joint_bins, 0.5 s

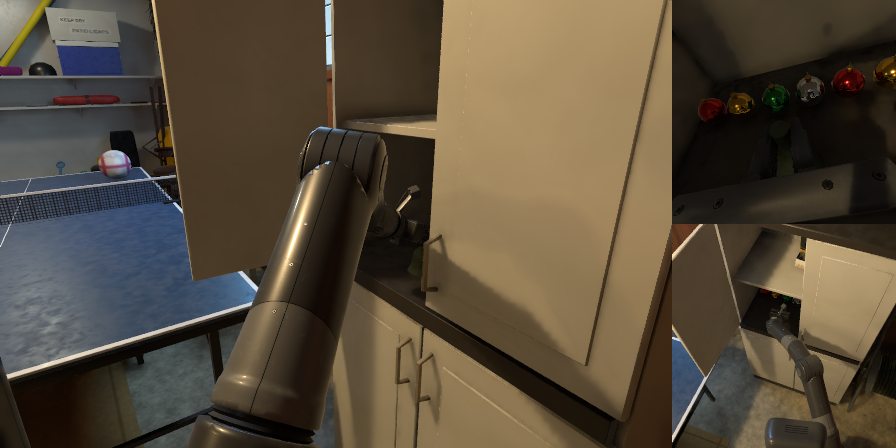R joints -37 46 10 75 -96 40 110, 753 492 996, 90 7 -42, 7 -100 -1, 16. Camera 34 -214 1362, 50 80 -32, 85 -53 -2

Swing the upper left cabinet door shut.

128 128 128 128 128 128 128 86
